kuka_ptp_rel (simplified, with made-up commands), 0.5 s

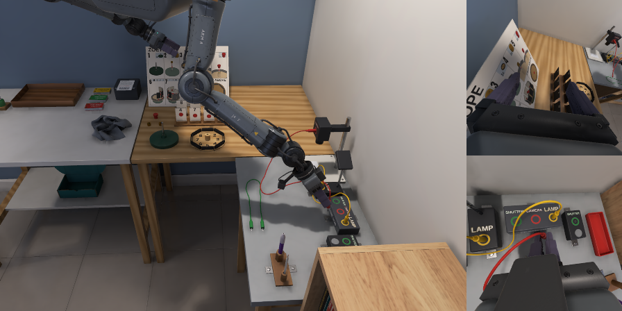R joints -25 -6 66 77 -5 -24 -1, -1 -673 88, 8 -64 -77, -81 -49 32, 10. L joints 0 65 -38 107 -23 12 -138, 398 218 293, 39 -76 -52, -85 -51 10, 94. Torso joints 688. Base. Camera -847 -777 897, 69 37 -62, 49 -87 2

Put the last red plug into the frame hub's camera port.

R: PTP_REL {A1 4.80, A2 6.03, A3 8.51, A4 -8.28, A5 -13.15, A6 0.71, A7 15.17}
R: GRIP(0.4)
